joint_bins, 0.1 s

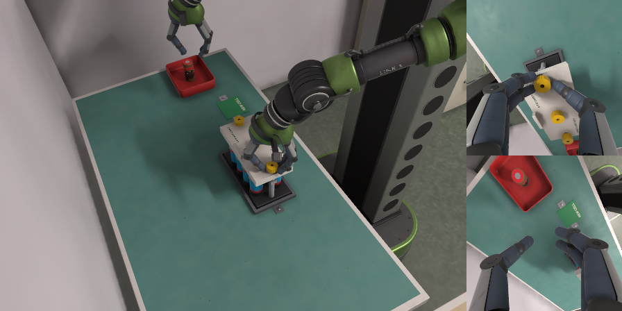R joints 7 -22 104 -22 -47 -145, 367 -287 901, 0 0 -100, -85 53 0, 34, tips 0 -26 145, 12 25 147, -12 25 147. L joints -20 -20 91 7 -31 169, 348 116 834, 0 0 -100, 90 -44 0, 25, tips 0 22 145, 12 -21 146, -12 -20 147. Torso joints 829. Base. Camera 635 618 1557, -24 -60 -76, -90 43 -6

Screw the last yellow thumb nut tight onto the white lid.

128 128 128 128 128 128 68 128 128 128 128 128 128 128 128 128 130 128 128 137 127 114 37 128 127 128 128 129 128 128 129 128 128 128 128 128
